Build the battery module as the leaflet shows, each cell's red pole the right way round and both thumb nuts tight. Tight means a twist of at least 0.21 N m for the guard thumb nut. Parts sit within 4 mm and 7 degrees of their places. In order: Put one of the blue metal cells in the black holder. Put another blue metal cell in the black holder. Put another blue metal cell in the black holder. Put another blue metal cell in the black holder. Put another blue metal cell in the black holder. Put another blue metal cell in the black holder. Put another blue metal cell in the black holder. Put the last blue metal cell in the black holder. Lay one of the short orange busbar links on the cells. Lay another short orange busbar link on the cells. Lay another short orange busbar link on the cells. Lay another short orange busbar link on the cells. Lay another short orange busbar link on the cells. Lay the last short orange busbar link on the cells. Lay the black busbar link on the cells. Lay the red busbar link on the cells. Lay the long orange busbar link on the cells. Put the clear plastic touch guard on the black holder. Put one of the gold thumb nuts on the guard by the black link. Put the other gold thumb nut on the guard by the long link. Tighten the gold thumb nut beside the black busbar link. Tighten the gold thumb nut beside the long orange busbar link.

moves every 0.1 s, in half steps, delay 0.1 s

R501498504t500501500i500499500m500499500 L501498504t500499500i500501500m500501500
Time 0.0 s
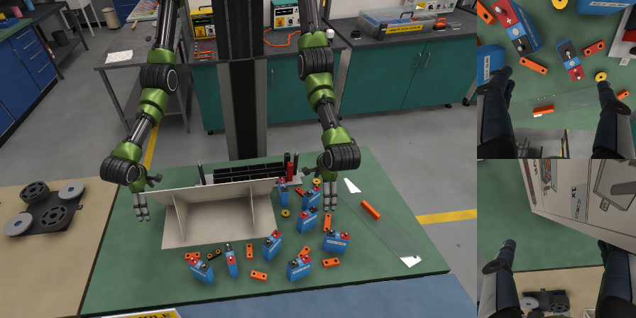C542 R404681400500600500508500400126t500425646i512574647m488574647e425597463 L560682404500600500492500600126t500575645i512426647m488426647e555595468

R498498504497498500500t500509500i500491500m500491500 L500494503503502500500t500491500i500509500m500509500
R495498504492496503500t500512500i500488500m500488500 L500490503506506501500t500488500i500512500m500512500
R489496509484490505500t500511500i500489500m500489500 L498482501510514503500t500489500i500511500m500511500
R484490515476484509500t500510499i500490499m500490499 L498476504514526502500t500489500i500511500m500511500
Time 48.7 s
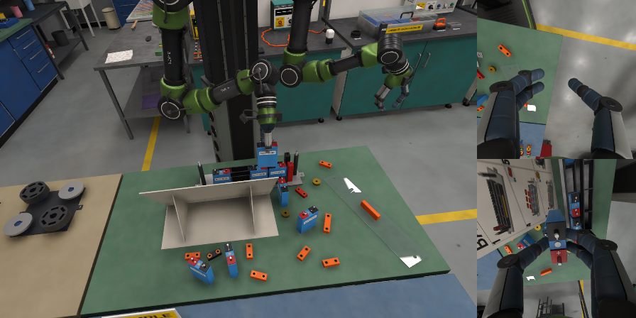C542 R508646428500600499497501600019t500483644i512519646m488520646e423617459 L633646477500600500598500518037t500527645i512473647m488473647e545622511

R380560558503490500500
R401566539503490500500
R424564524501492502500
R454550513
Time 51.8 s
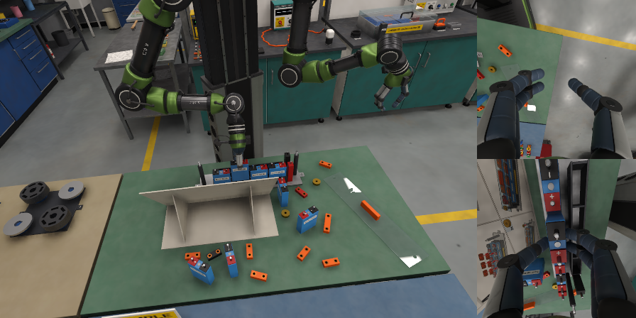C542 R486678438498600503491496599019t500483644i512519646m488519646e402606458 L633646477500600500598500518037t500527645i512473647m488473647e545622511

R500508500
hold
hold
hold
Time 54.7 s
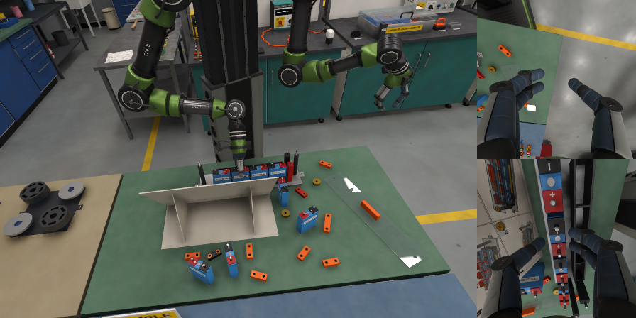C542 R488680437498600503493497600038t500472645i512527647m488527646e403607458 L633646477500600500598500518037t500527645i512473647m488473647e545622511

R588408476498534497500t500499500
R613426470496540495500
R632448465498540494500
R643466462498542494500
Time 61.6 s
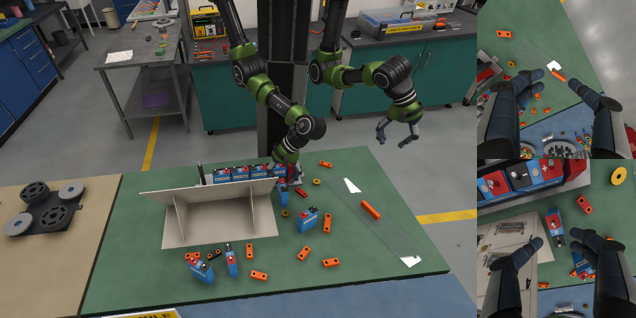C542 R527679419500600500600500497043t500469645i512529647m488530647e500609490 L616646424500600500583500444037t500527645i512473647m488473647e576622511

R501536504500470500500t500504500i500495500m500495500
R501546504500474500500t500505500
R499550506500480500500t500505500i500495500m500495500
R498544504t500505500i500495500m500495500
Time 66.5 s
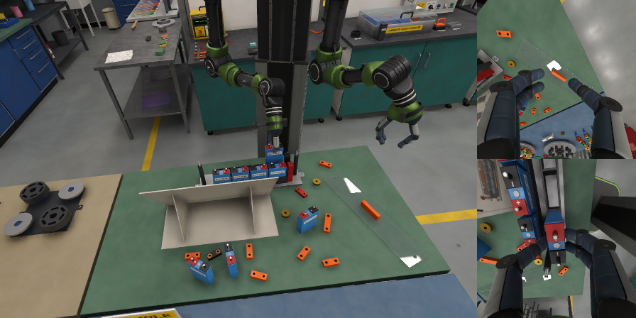C542 R521674456500600500491500600019t500481644i512518646m488518646e466622541 L616646424500600500583500444037t500527645i512473647m488473647e576622511

R500498503
R501502502502500499500
R503506500503500500500
R504510499
R503510498503500500500
R503512500
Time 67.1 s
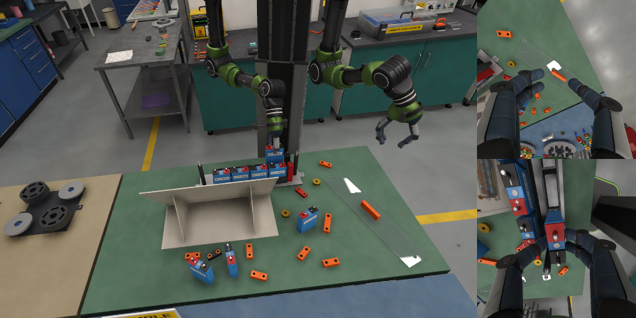C542 R522676456499600502491498600019t500481644i512518646m488518646e467622540 L616646424500600500583500444037t500527645i512473647m488473647e576622511

R502512499
R501512502
R500508503
R500504503
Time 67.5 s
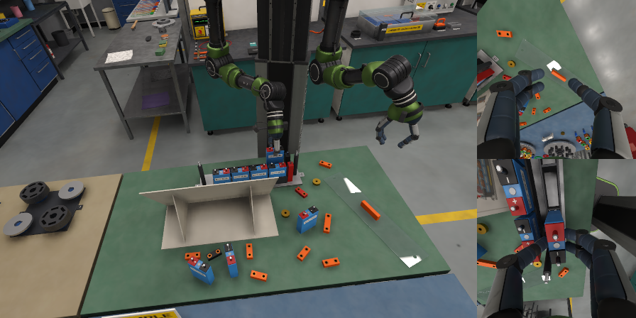C542 R522678455500600502491498600019t500481644i512518646m488518646e468622540 L616646424500600500583500444037t500527645i512473647m488473647e576622511

hold
hold
Rt500526488m500477489
hold
hold
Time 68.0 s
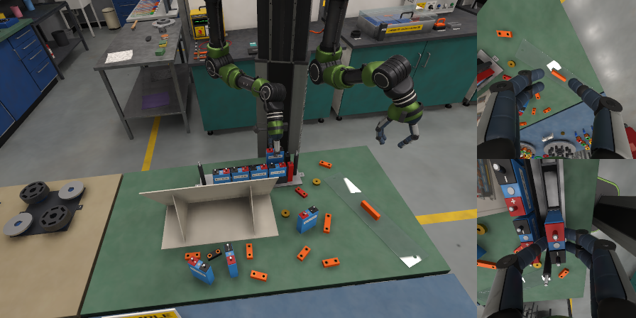C542 R522679456500600502491498600019t500481644i512518646m488518646e467622540 L616646424500600500583500444037t500527645i512473647m488473647e576622511

R500504503 L486502495500502500500t500502501i500498500m500498500
R500512503 L469508486500506500500
R500524503 L439516471500510500500t500502500
R498534501 L413526457500516500500
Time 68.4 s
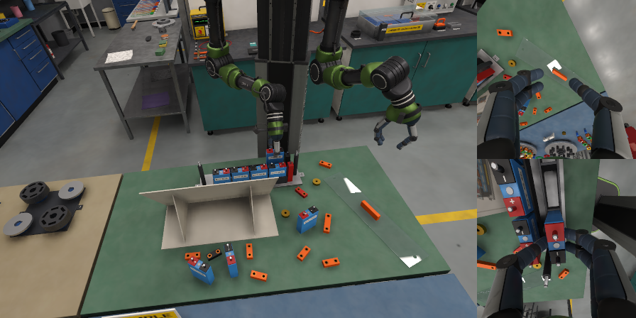C542 R522681456500600502491498600019t500481644i512518646m488518646e467622540 L612647422500600500582500443040t500529646i512472647m488472647e577622510

R498536501 L391532446500518500500
R498534501 L378536438500522500500
R500524503 L373538435498522501500
R500516503t500520492i500482492m500482493 L371540433498524501500
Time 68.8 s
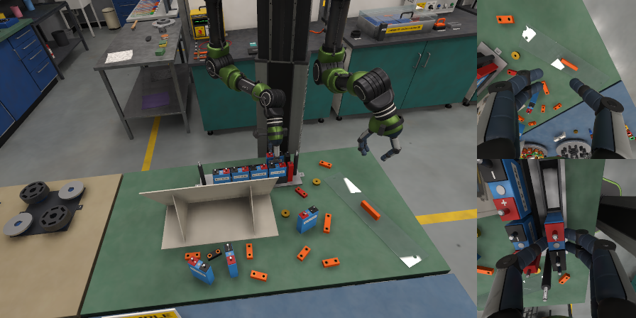C542 R522686456499600502491497600019t500481644i512518646m488518646e468622540 L595653413501600501575500434041t500529645i512471647m488472647e579623507

Rt500507498i500494498m500494498 L370540434498524501500
Rt500499500i500501500m500501500 L370542434498524501500
R500496503t500498500i500502500m500502500 L371542436498522501500
R500496503t500497500i500503500m500503500 L371544433498522501500
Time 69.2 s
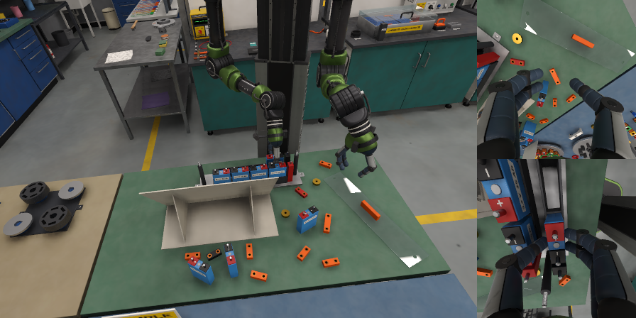C542 R522687456500600502491498600024t500479645i512520647m488520646e468622540 L576659403501600500567500426041t500529645i512471647m488472647e579623499

R500488503t500497500i500504500m500504500 L373546435498522501500
R497478502t500494500i500507500m500506500 L374550433500522503500
R491456505500504500500 L382558440500522503500
R479436506500510500500 L395562447500520503500
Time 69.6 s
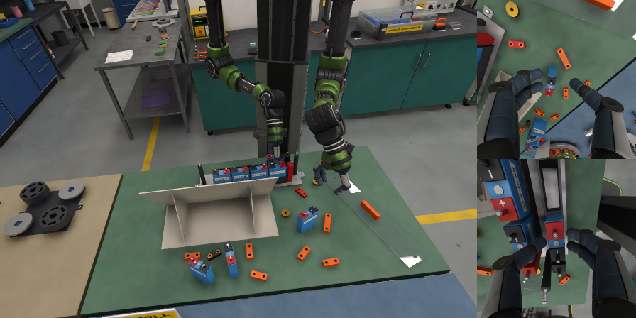C542 R522684456500600502491498600035t500473645i512526647m488525647e467622540 L556667393501600500558500418041t500529645i512471647m488472647e574622488

R456420512501522502500t500498501m500502500 L419564462498516501500
R431414519501534502500 L446560476498512501500
R404420527500544503500 L470546488
R385428532498550501500 L486530495
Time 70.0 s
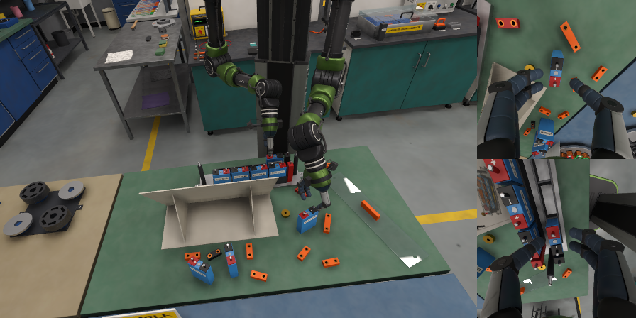C542 R513672457500600502505498600039t500471646i512527647m488527647e465622544 L546677387500600500552500414041t500529645i512471647m488472647e571620482

R372440534498552501500
R365448535498554501500
R362456535500554503500 L501502502
R359458534500554503500
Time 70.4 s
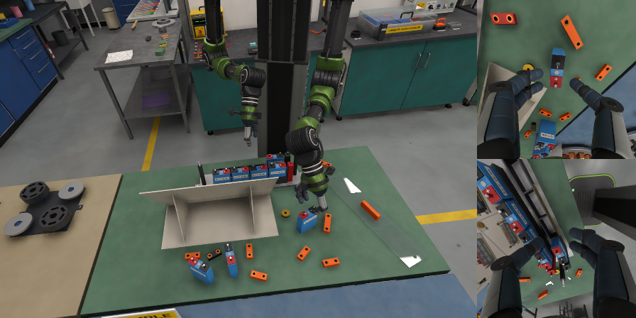C542 R493664462501600502533498595039t500471646i512527647m488527647e462619555 L545679387500600500551500414041t500529645i512471647m488472647e571620482

R359462534500554503500
R358464535500554503500
R358468535500554503500
R358468535500554503500
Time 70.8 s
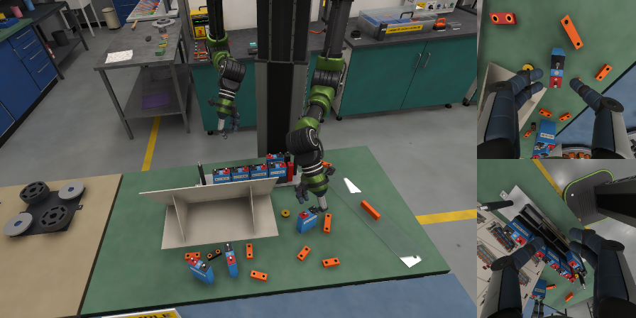C542 R472658467501600501558498582039t500471646i512527647m488527647e468617565 L545679387500600500551500414041t500529645i512471647m488472647e571620482

R358470535500554503500
R358470535500554503500
R356472537500554503500
R356474537500556503500
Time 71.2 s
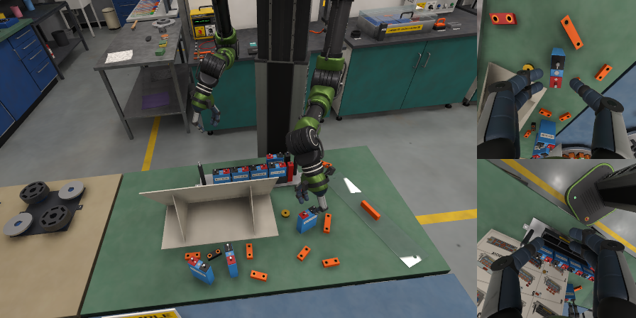C542 R451653472501600501578498562039t500471646i512527647m488527647e480616566 L545679387500600500551500414041t500529645i512471647m488472647e571620482

R354474538500556503500
R353476536501554504500
R353476536501554504500
R355476535500554503500
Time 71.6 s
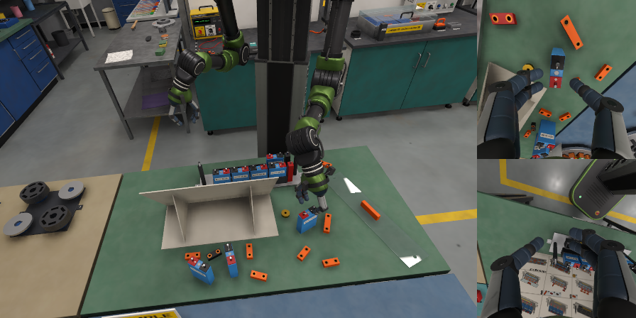C542 R429650478501600500593499538039t500471646i512527647m488527647e487619555 L545679387500600500551500414041t500529645i512471647m488472647e571620482

R358478535500552503500
R366478534500550503500
R388482529501542502500
R416486523501532502500
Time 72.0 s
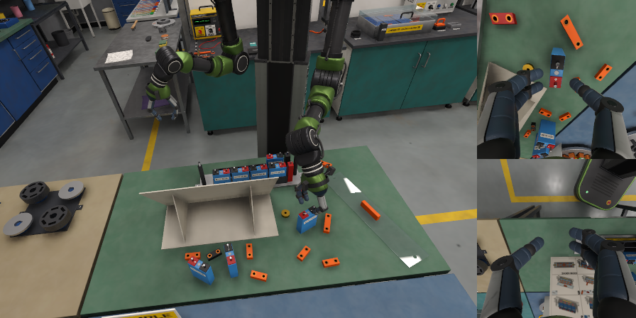C542 R409647482501600499599499512039t500471646i512527647m488527647e483622542 L545679387500600500551500414041t500529645i512471647m488472647e571620482

R447492514
R473496508
hold
hold
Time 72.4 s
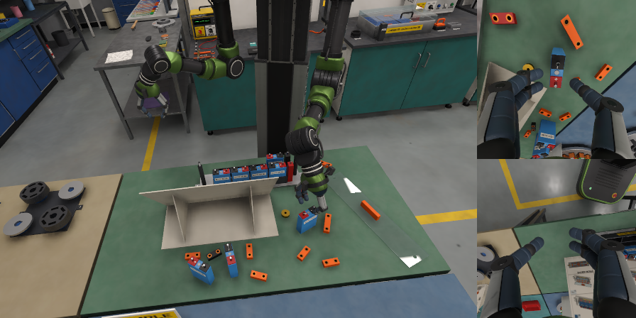C542 R402646484501600500600499504039t500471646i512527647m488527647e479622538 L545679387500600500551500414041t500529645i512471647m488472647e571620482

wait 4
R503500500
hold
hold
hold
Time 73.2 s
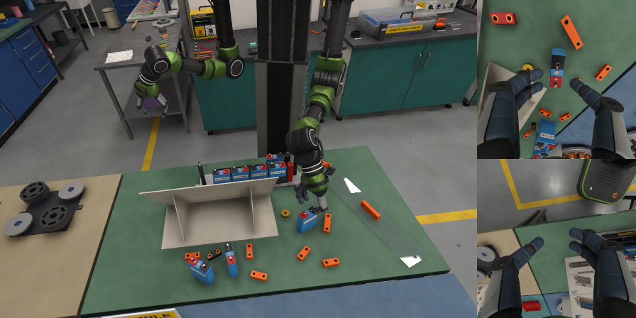C542 R402646484500600500600500504039t500471646i512527647m488527647e479622538 L545679387500600500551500414041t500529645i512471647m488472647e571620482

hold
L501508502
L501518502
L501534502
L502544499t500496500i500505500m500505500
L500550500
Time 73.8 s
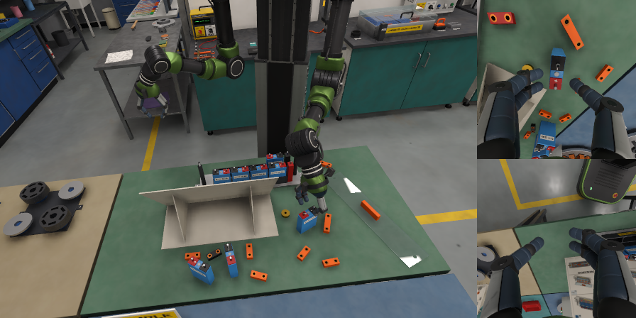C542 R402646484500600500600500504039t500471646i512527647m488527647e479622538 L545682387500600500551500414041t500529645i512472647m488472647e571620481

L501548502t500495500i500505500m500505500
L501538502t500496500i500505500m500505500
L501526502t500496500i500505500m500505500
Lt500496500i500505500m500505500
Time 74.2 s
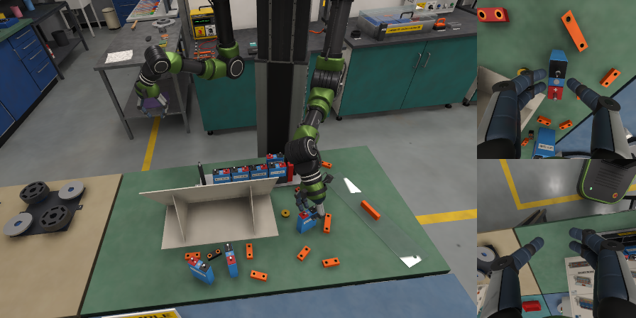C542 R402646484500600500600500504039t500471646i512527647m488527647e479622538 L545689387500600500551500414029t500524645i512478647m488478647e570620480

Lt500496500i500505500m500505500
Lt500496500i500506500m500502500
Lt500495498i500505498m500505498
Lt500484493i500513495m500514495
Lt500474487i500521491m500522491
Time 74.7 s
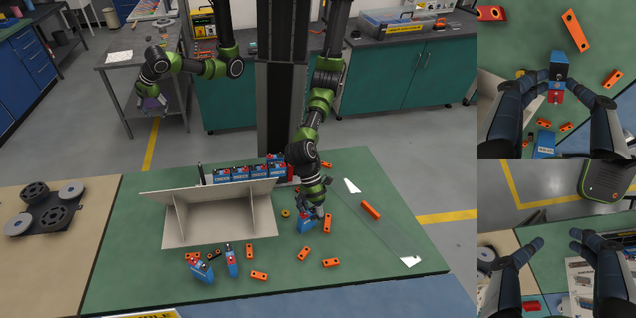C542 R402646484500600500600500504039t500471646i512527647m488527647e479622538 L545690387500600500551500414022t500521645i512482647m488481647e570620480

L501498502t500472486i500523490m500523490
L501490502i500524490m500524490
L501478502
L499450506500504500500
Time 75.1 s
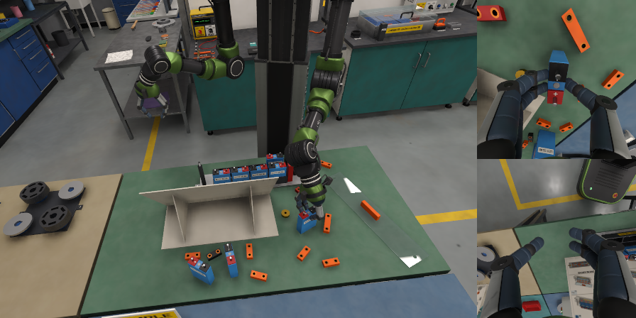C542 R402646484500600500600500504039t500471646i512527647m488527647e479622538 L545690387500600500551500414020t500519644i512482647m488482646e570620481

L496422511500508500500
L489394521500512500500
L480380533500514500500
L470376552500516500500
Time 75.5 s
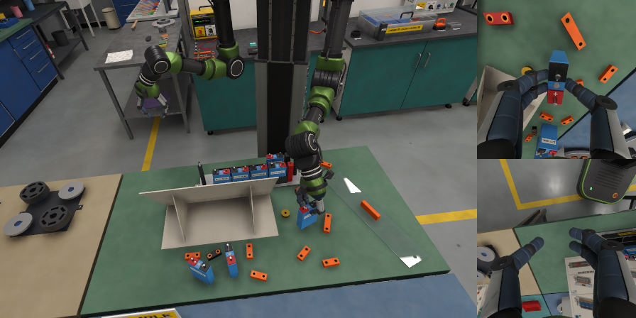C542 R402646484500600500600500504039t500471646i512527647m488527647e479622538 L544679388500600500548500412020t500519644i512482647m488482646e571621484

L459382568500518500500
L450396585502520499500
L441412597502520499500
L434430607502518499500
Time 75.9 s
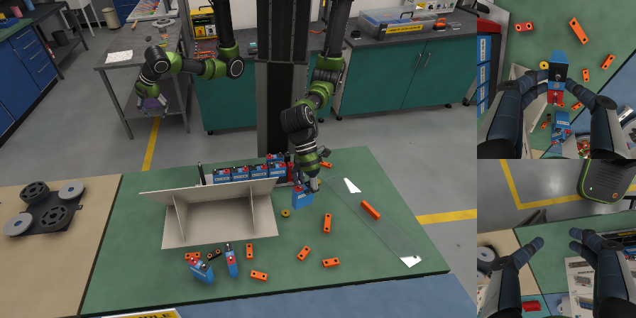C542 R402646484500600500600500504039t500471646i512527647m488527647e479622538 L538662398500600499539499408020t500519644i512482647m488482646e573622490

L430444616501518502500
L429458620501518502500
L427470624501518502500
L425482625503518500500
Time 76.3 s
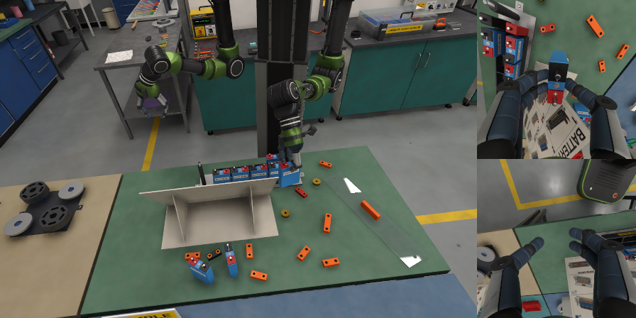C542 R402646484500600500600500504039t500471646i512527647m488527647e479622538 L528653415500600499530499405020t500519644i512482647m488482646e575622497

L423492626503518500500
L423500626503520500500
L425510625500520500500
L427520621500518500500
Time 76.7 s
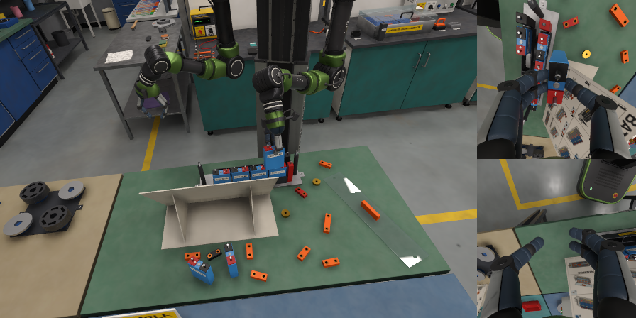C542 R402646484500600500600500504039t500471646i512527647m488527647e479622538 L516652434500600500521500402020t500519644i512482647m488482646e578623501

L432532611501516502500
L446540590501514502500
L460542569501512502500
L476534541
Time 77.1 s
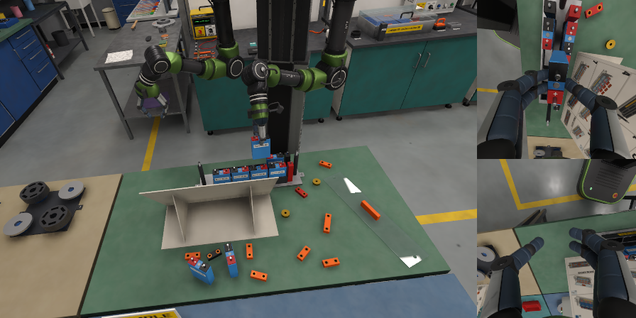C542 R402646484500600500600500504039t500471646i512527647m488527647e479622538 L506657450500600499512499401020t500519644i512482647m488482646e580623502

L489524521
L497512510
hold
hold
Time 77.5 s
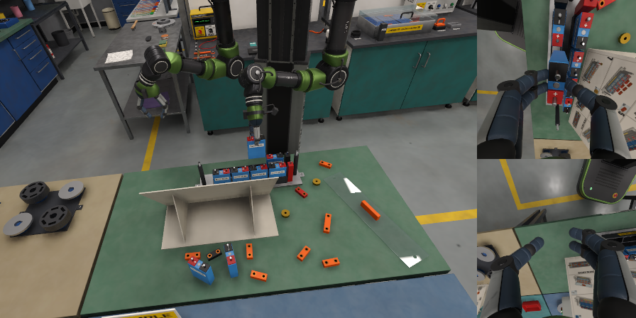C542 R402646484500600500600500504039t500471646i512527647m488527647e479622538 L504661453500600500510500400020t500519644i512482647m488482646e581623502

R502498503
Lt500474488i500524489m500524489
hold
L501498502
L501502502503500500500
L502506503
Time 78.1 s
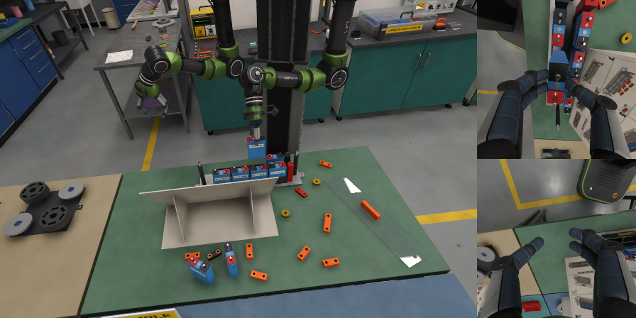C542 R402646484500600500600500504039t500471646i512527647m488527647e479622538 L504661453500600500510500400020t500519644i512482647m488482646e581623502

L502520503506500501500
L501532504506500501500
L501548504
L502556503
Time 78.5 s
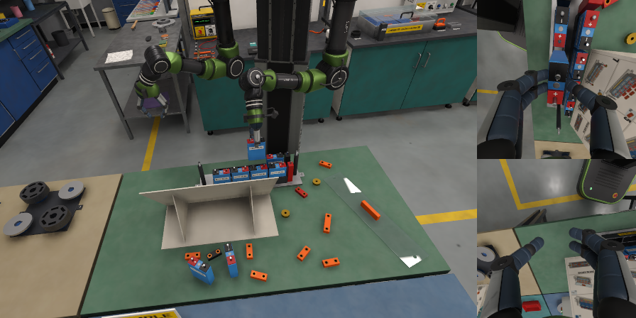C542 R402646484500600500600500504039t500471646i512527647m488527647e479622538 L504666454500600503510503401020t500519644i512482647m488482646e581623502

L502556503
L504548502
L502534503
L501520502
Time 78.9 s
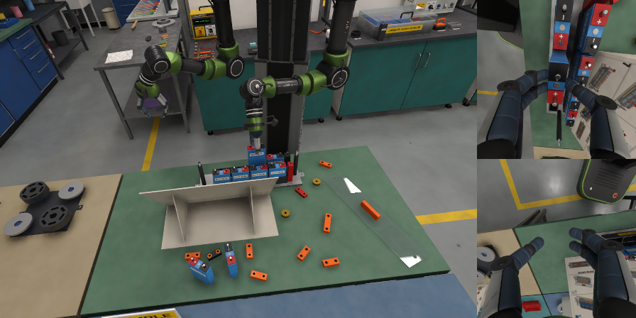C542 R402646484500600500600500504039t500471646i512527647m488527647e479622538 L504674454500600503510503401020t500519644i512482647m488482646e582623502

hold
L501502502
hold
hold
L503500500
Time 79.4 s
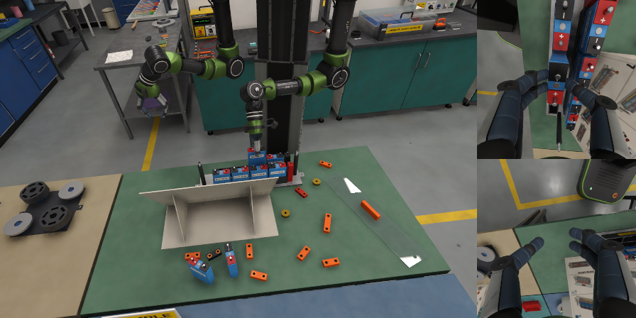C542 R402646484500600500600500504039t500471646i512527647m488527647e479622538 L504675454500600503510503401020t500519644i512482647m488482646e582623502

L503504500500498500500
L503508500
L503510500
L501512502
L502512503
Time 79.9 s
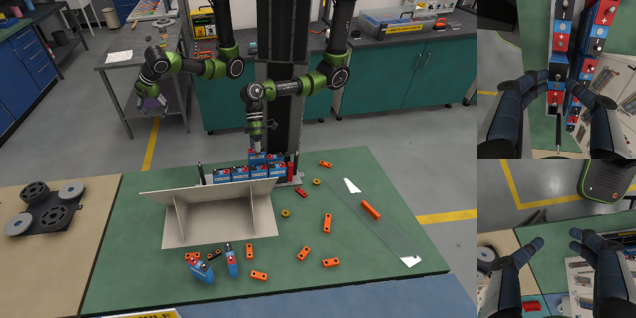C542 R402646484500600500600500504039t500471646i512527647m488527647e479622538 L504677454500600503511503401020t500519644i512482647m488482646e582623502

L502510503
hold
hold
hold
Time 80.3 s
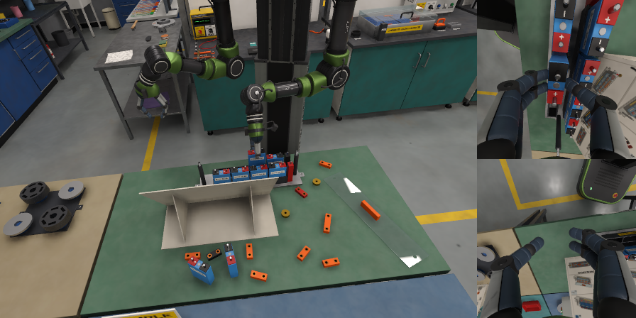C542 R402646484500600500600500504039t500471646i512527647m488527647e479622538 L504679454500600503511503401020t500519644i512482647m488482646e582623503

hold
R511496489500498500500t500499500i500501500m500501500 L501504502
R523494471500492500500 L501512502
R543490441500484500500 L501524502
R560486415500476500500m500501500 L501532502t500475488i500525488
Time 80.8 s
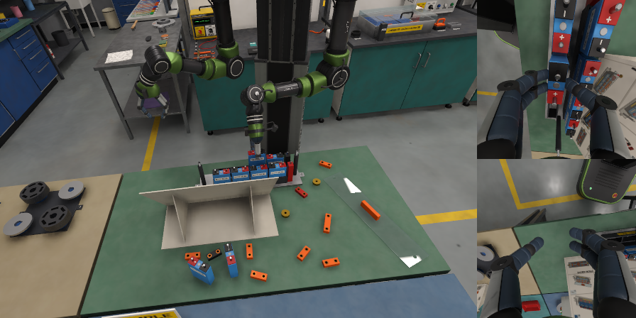C542 R404646482500600500600500506040t500471646i512528647m488528647e479622538 L504680454500600503511503401020t500519644i512482647m488482646e582623502

R576484392500470500500 L501536502500500500500
R586482379500466500500 L503534500
R591480373499464498500 L501524502
R592480372499464498500 L501516502t500481492i500519492m500519492
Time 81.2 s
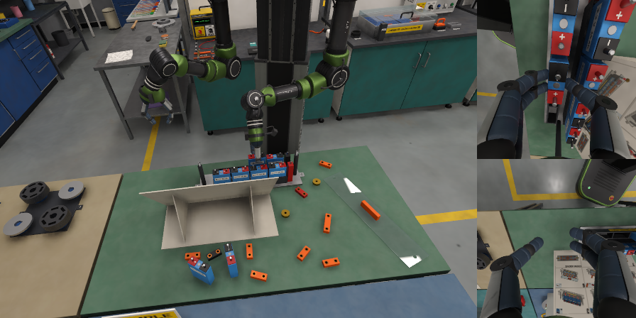C542 R414643466500600501598500521041t500471646i512528647m488528647e474623534 L504686454500600503511503401020t500519644i512482646m488482646e581623502

R594480370497464500500 Lt500493498i500507498m500507498
R594480370499464498500 L501500502t500501500i500499500m500499500
R594480370499462498500 Lt500502500i500498500m500498500
R593478369499462498500 L501496502t500503500i500497500m500497500
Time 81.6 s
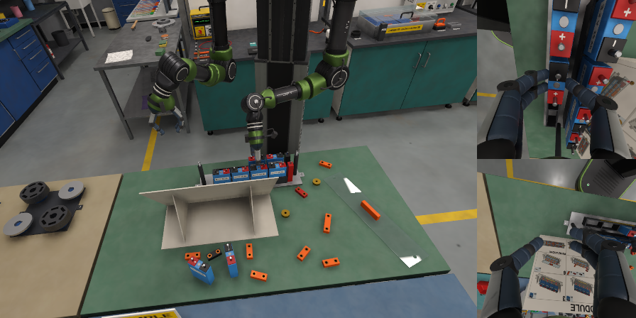C542 R428641446499600501592500539041t500471646i512528647m488528647e470622523 L504687454500600503511503401023t500521644i512481647m488481647e581623502

R593480369499462498500 L501490502t500503500i500496500m500496500
R593478369499464498500 L504478502t500507501i500492500m500493500
R592480372499464498500 L510456500500498500500t500505501i500494500
R592478372497464500500 L523434497499494498500
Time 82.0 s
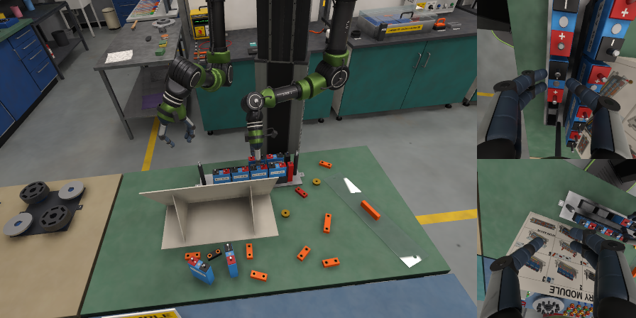C542 R441638425500600501583500556041t500471646i512528647m488528647e470620509 L504685454500600503511503401034t500526645i512475647m488475647e582623502

R592478372497462500500 L545418490499486498500t500502500
R592478372497462500500 L570410483499480498500
R592480372499464498500 L598416476500474500500t500501500
R591480370499464498500 L617426471499470498500
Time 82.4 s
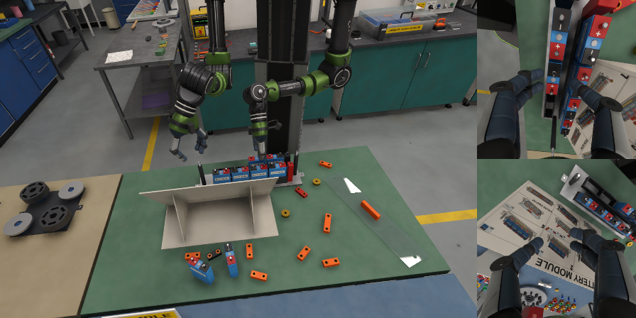C542 R455635405500600501570500571041t500471646i512528647m488528647e472614494 L511674452500600503517503402039t500529645i512473647m488473647e586622505

R589480374499464498500 L631438469499468498500
R583480382497466500500 L637446467499468498500
R569482403497472500500 L641452466499468498500
R551486429497480500500 L641456466499470498500
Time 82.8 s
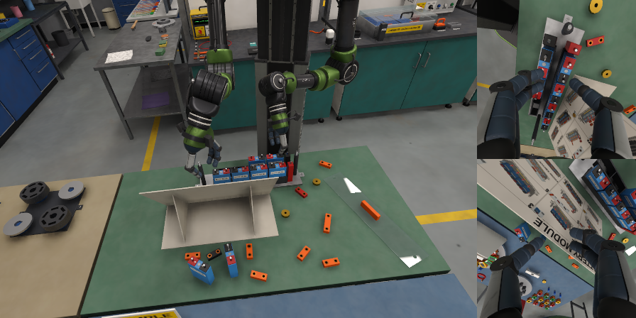C542 R468633386500600501556499583041t500471646i512528647m488528647e476606479 L530664446499600503533503406039t500529645i512473647m488473647e594621513

R531492458 L642460465498470497500
L642462465498468497500
L642464465498468497500
R500498500499498498500 L642466465498468497500
